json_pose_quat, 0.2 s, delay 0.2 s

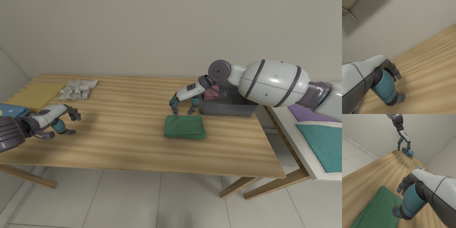R 652 -62 914, 0 8 -100, 2 100 8, 48, tips 21 24 153, 30 92 155, 6 92 154. L 561 437 927, 26 1 -97, -96 -9 -26, 44, tips 21 -26 153, 30 -90 155, 6 -91 154. Base. Head 0 49. Camera 212 0 1395, 66 0 -75, 0 -100 0
{"right": {"position": [0.652, -0.062, 0.914], "rotation": [0.001, -0.012, -0.999, -0.038], "gripper": 0.048, "thumb": [0.021, 0.024, 0.153], "index": [0.030, 0.092, 0.155], "middle": [0.006, 0.092, 0.154]}, "left": {"position": [0.561, 0.437, 0.927], "rotation": [0.091, -0.732, 0.669, -0.095], "gripper": 0.044, "thumb": [0.021, -0.026, 0.153], "index": [0.030, -0.090, 0.155], "middle": [0.006, -0.091, 0.154]}, "base": [0.000, 0.000, 0.000], "head": [-0.001, 0.851]}

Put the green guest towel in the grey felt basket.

{"right": {"position": [0.645, -0.010, 0.879], "rotation": [-0.002, -0.031, -0.999, 0.029]}, "left": {"rotation": [0.091, -0.731, 0.669, -0.096], "middle": [0.006, -0.090, 0.154]}}
